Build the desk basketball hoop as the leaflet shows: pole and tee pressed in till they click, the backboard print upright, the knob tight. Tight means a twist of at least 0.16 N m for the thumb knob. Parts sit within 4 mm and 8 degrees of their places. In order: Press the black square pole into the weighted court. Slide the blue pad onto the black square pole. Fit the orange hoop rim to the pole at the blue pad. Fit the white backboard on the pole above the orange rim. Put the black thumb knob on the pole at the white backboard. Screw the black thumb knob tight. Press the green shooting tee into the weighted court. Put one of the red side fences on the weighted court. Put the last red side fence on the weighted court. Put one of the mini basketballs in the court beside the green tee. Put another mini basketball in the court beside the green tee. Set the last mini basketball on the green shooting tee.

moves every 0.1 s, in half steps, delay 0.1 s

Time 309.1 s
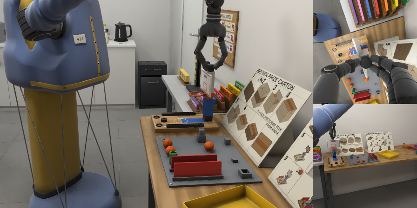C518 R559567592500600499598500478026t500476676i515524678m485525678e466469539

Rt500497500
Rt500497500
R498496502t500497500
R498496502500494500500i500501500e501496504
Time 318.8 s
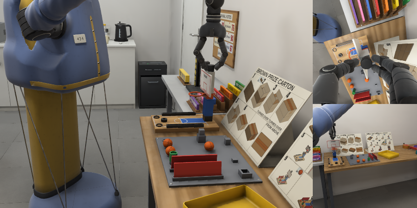C518 R559568592500600499598500478034t500472677i515527678m485530678e466469539

R498498502500446500500e494474513
R496498503500418500500
R498496500498406500500
R500498498498402502500e497474519
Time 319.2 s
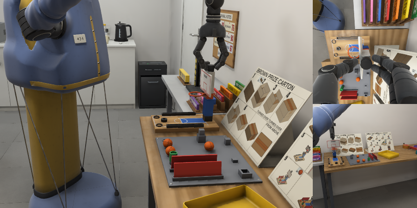C518 R559568592500600499599500513036t500470677i515528678m485529678e464464541

R500498498500402502500
R500496500500402502500e494474517
R500496500500400502500
R502496500498400500500e495472523
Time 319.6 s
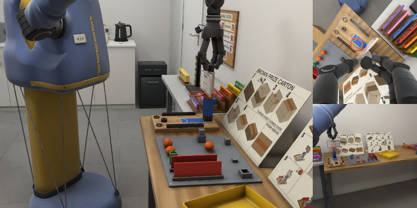C518 R559568591499600498564502577036t500470677i515528678m485529678e463458545

R502498500498402500500
R502496500500402500500e495472525
R502498502500400502500
R502496502498398502500
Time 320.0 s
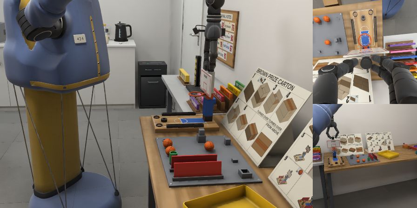C518 R559568591500600498494502600036t500470677i515528678m485529678e461451550

R503496504498398500500e496470531
R503496504500396500500
R501496504500396502500e495470535
R503498504500396502500
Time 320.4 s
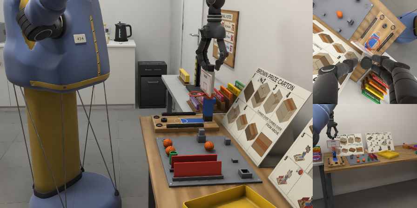C518 R560568591500600497426502567036t500470677i515528678m485529678e460444557

R503496506500396500500
R501498506500396500500e495472539
R501496504500396500500
R499496506498398500500
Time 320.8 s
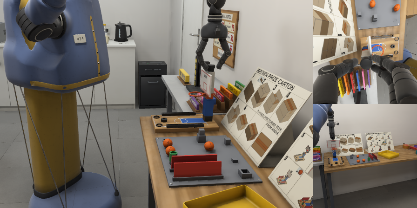C518 R561568591501600498400500494036t500470677i515528678m485529678e458437566

R499496506498396500500
R497496506500396502500
R497496506500396502500e498480547
R499498504500396500500
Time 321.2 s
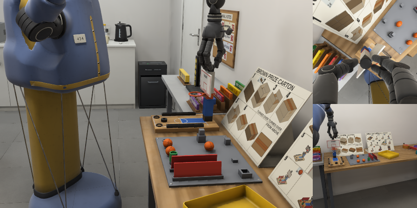C518 R561568592501600498434499425036t500470677i515528678m485529678e457431575

R497498506500402502500
R497496505500404502500e504492528
R496498503500406500500e503500508
R494498501500406500500e504504497
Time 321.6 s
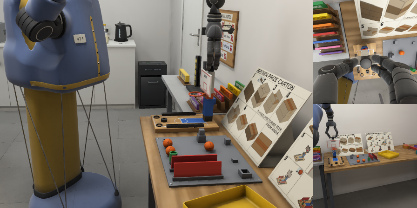C518 R560568593500600499504499400036t500470677i515528678m485529678e456426585

R496498503500420502500e506506497
R499496504498456500500
hold
R499496504500500500500
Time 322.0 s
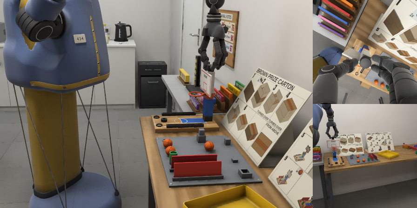C518 R560568592500600499555499417036t500470677i515528678m485529678e455426585

hold
Rt500505500i500495500m500495500
hold
Rt500505500i500495500m500495500
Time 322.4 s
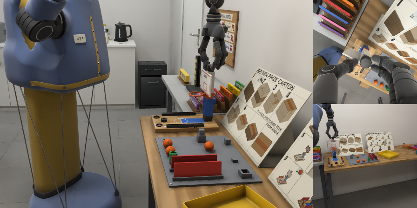C518 R559568592500600499556499417034t500471677i515527678m485528678e455426585

Rt500505500i500495500m500495500
Rt500501500i500499500m500495500
Rt500502499i500499499m500499499
Rt500504498i500497499m500498499
Ri500498499m500499499
R501498504500516500500t500504499i500497499m500497499
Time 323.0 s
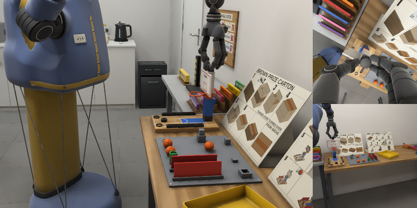C518 R559568592500600499555499417025t500476677i515523678m485523678e455426585

R501498504500556500500
R501498504500590498500
R500498502500600498500m500496499
R500498502500598498500e513540436
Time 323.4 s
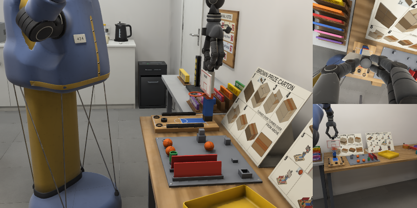C518 R560568593501600499520499402025t500476677i515523678m485524678e456428579

R500500502500602498500
R502500502500604498500
R501500504500602500500
R500500502500604500500e515538462
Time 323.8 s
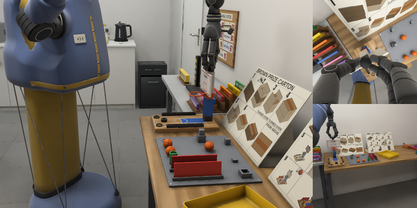C518 R560568592501600498447499415024t500476677i515522678m485523678e457435567

R500500502500604498500
R500500502500604498500
R498500502500604498500e516538469
R500500502500604498500
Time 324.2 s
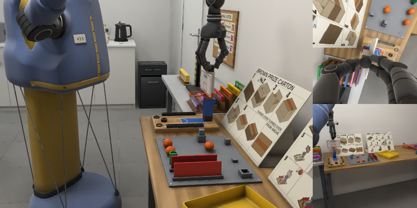C518 R560568592501600498402501478024t500476677i515522678m485523678e459443557

R498500502500602500500e516538473
R498500500500602500500
R498500502500600498500e513536476
R498500502500600498500
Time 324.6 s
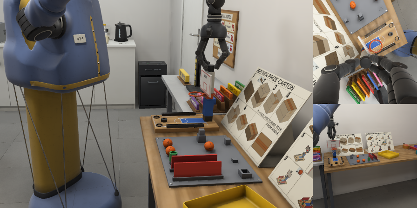C518 R560568592501600498416502554024t500476677i515522677m485523678e461450551

R496500503500598500500
R496500503500598500500e514534482
R497500505500600498500
R497502505500598498500
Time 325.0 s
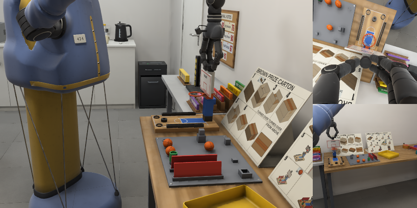C518 R560568591500600498476502597024t500476677i515522677m485523678e463457546

R497502505500598498500e512534484
R497502505500598500500
R497500506500598500500e510532488
R499502506500598498500
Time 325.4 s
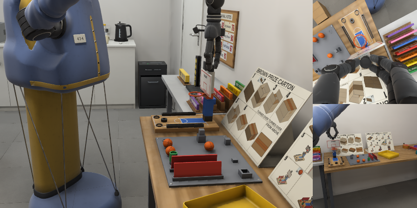C518 R559568591500600498548502588024t500476677i515522677m485523678e465464542

R499502506500596498500e510530488
R499500506502590500500
R499500506500588500500e506514497
R499500506500590498500e504510499
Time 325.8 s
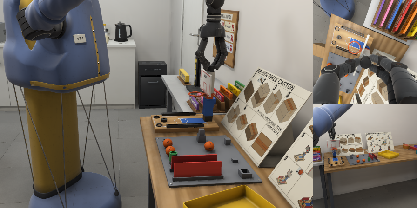C518 R559568592500600499594501535024t500476677i515522677m485523678e466469539

R499500506500584498500
R499500504500550500500
R499500504500516500500
hold
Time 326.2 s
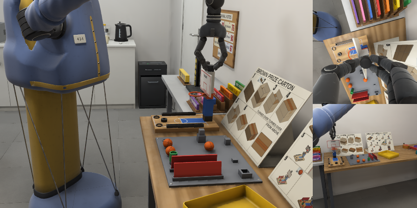C518 R559568592500600499598500480024t500476677i515522677m485523678e467472538

R499500504
Rt500503499i500499500m500498499
Rt500501500m500499500
Rt500499500i500501500m500501500
Rt500497500i500502500m500502500
Rt500496500i500504500m500503500
Rt500496500i500504500m500504500
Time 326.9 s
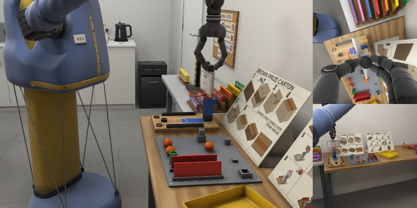C518 R559568592500600499598500478027t500475677i515524678m485525678e466472538

hold
Rt500498500
hold
hold
R500498502500460500500e496472515
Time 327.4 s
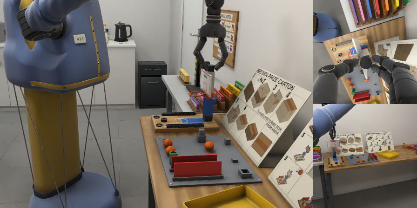C518 R559568592500600499598500479035t500471677i515528678m485529678e467472538

R500498500500420502500i500501500
R498494500498404500500
R498496500500404500500e496476513
R500496498500402502500
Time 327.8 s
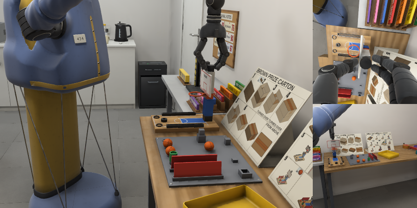C518 R559568592500600498596501526036t500470677i515528678m485529678e465466541

R500498500498402502500
R500498502498402500500e497474521
R501496504500400500500
R502494502500400502500
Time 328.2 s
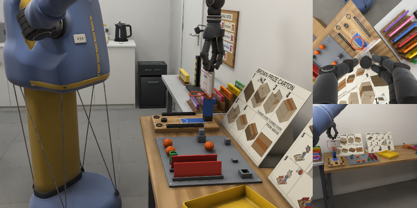C518 R559568591500600498554502584036t500470677i515529678m485529678e464459544

R502496502498402502500e495472525
R502498502498402500500
R503496504500402500500e495472525
R501496504500402502500
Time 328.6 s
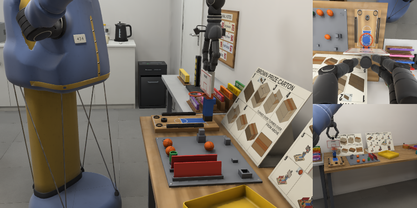C518 R560568591500600497481503598036t500470677i515529678m485529678e462452549

R501496504498398502500
R501498504498396500500e494470531
R501498504500396500500
R499496504500398502500
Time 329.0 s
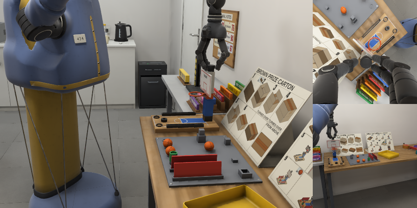C518 R561568591500600497418502557036t500470677i515529678m485529678e460445556

R501496504500398502500e495470537
R501496506500396500500
R499496506500396500500
R497496505498398500500
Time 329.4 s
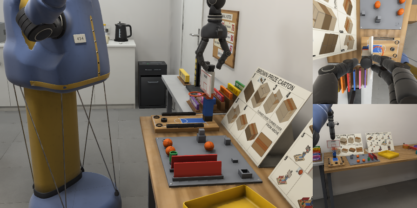C518 R561568592501600498402500482036t500470677i515529678m485529678e459438564

R499496504498398500500e496474545
R499496504500396502500
R497496505500396502500
R496498503500396502500
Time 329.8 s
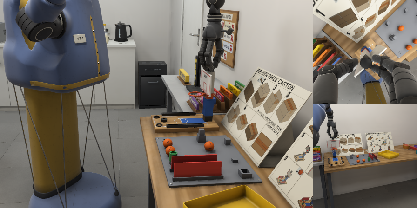C518 R560568593501600498443499418036t500470677i515529678m485529678e457431574

R496496503500396500500e499480551
R496496503500400500500e500486542
R497496505498402500500e503496520
R498498500498414502500e506506501
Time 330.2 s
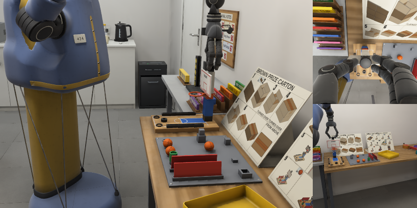C518 R560568593501600499518499402036t500470677i515529678m485529678e455426584

R498498500500450502500
R498498502500484500500
hold
hold
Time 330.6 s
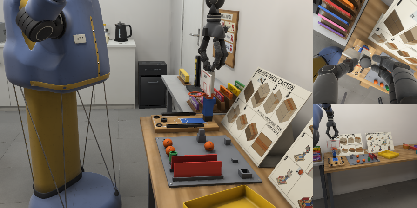C518 R560568592500600499556499417036t500470677i515529678m485529678e455426585

hold
Rt500501500m500499500
Rt500505500i500496500m500495500
hold
Rt500505500i500496500m500495500
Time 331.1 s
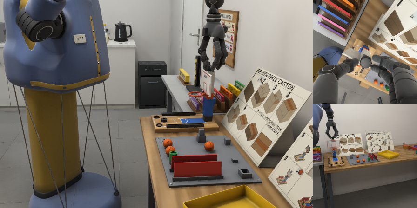C518 R560568593500600498556499417033t500472677i515528678m485527678e455426585

Rt500505500i500496500m500495500
Rt500501500i500496500m500499500
Ri500496500
R501498504500524500500t500504499i500499500m500497499
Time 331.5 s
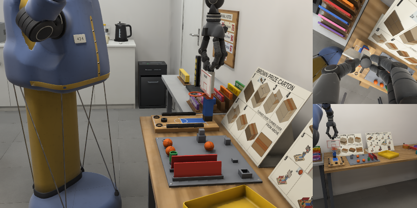C518 R560568593500600498556498417026t500475677i515523678m485524679e455426585

R503500504502562500500t500506498i500499499m500496498e514538425
R503500504502586498500t500505499m500496499e521570374
R500502500500594498500t500503499e525586373
R500500500500596500500
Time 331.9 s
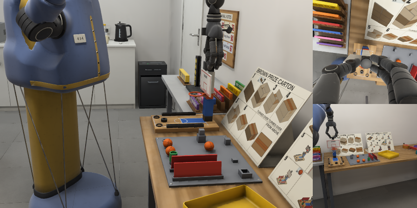C518 R560568593501600499511499401024t500477677i515523678m485525678e457433570

R501500504500596500500m500494499
R499500506498596500500t500504499m500495499
R501500504500598500500i500499500
R500500502500598498500
